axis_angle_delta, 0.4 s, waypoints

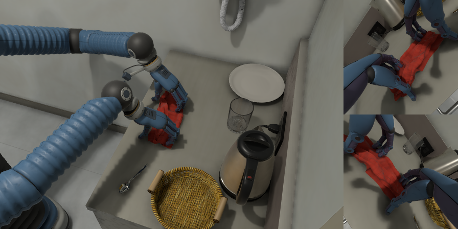R 671 421 776, -3 -1 -100, 89 45 -3, 84, tips 15 -4 142, 22 96 141, 5 95 141, -11 88 138. L 627 570 776, -4 0 -100, -100 -2 4, 86, tips 15 4 142, 23 -97 141, 6 -96 141, -11 -87 137. Camera 1013 -76 1613, -31 56 -77, 88 48 -1

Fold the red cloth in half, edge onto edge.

right position: -0.6 -0.3 -0.1; gripper: 7.6; thumb: 0.0 0.0 0.0; index: 0.1 -0.9 0.1; middle: 0.1 -0.8 0.2; ring: 0.0 0.0 0.0
left position: -0.7 0.0 -0.2; rotation: -0.18 -0.69 0.70 0.3; gripper: 7.7; thumb: 0.0 0.0 -0.1; index: 0.0 1.0 0.2; middle: 0.0 0.9 0.2; ring: 0.0 0.0 0.0
